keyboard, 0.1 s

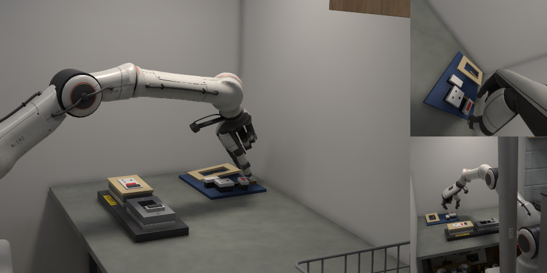R 113 550 1895, 40 91 8, -21 1 98, 35, tips 21 28 176, 21 105 178, 9 62 106, -14 57 94, -30 56 85. Camera 1485, 0 24 97, 100 -1 0

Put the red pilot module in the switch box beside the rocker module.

> f5 s1
